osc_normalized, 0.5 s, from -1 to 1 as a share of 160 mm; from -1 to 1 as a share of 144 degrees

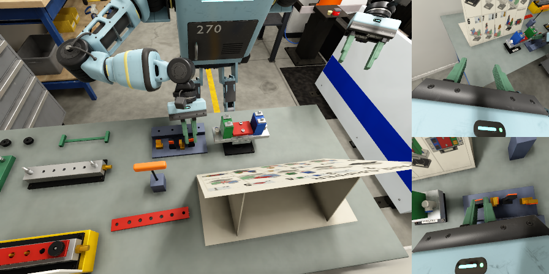R 506 -158 45, 57 4 -82, 7 -100 0, 15. L 409 338 227, 64 -43 -63, -56 -83 -1, 60. Base. Camera 858 -165 566, -56 9 -82, 12 99 2

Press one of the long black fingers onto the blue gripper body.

[-0.116, 0.125, 0.219, 0.000, 0.000, 0.000, 0.99, 0.000, 0.000, 0.000, 0.000, 0.000, 0.000, -0.10, 0.000, 0.000, 0.000]
